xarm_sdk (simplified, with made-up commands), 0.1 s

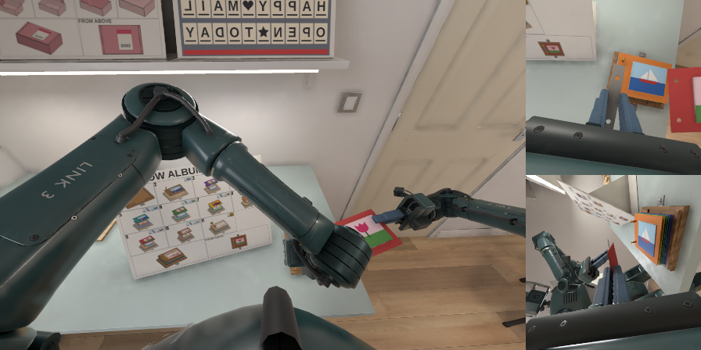R 433 -290 156, -22 96 -15, 12 -13 -98, 3. L 337 -74 148, 49 7 -87, 12 -99 -1, 18. Base. Head 4 39. Camera 115 5 558, 78 5 -63, 7 -100 0
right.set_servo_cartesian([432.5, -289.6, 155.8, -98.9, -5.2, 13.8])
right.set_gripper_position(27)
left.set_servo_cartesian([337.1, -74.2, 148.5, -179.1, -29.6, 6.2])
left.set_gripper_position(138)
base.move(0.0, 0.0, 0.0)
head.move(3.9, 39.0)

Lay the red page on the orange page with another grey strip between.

right.set_servo_cartesian([432.4, -289.3, 156.1, -98.9, -5.1, 13.8])
right.set_gripper_position(0)
left.set_servo_cartesian([337.2, -73.9, 148.5, -179.1, -29.6, 6.2])
left.set_gripper_position(66)
base.move(1.5, -6.1, 0.2)
head.move(3.9, 38.9)
